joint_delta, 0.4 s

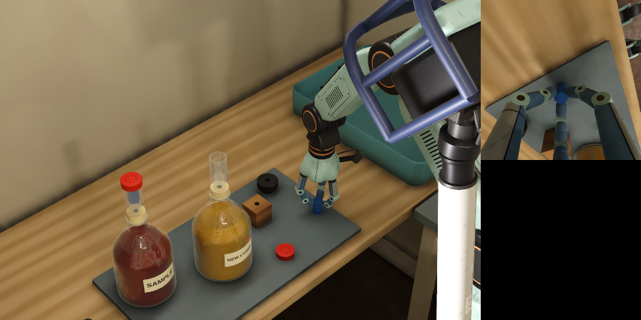R joints 9 34 103 3 33 -131, 473 -79 833, 1 0 -100, -50 87 0, 19, tips 0 -17 147, 15 9 146, -15 9 146. Torso joints 257. Camera -452 972 2145, 57 -50 -65, -67 -74 -2

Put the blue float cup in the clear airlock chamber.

R493483502497515510485t500505498i495497498m506496497
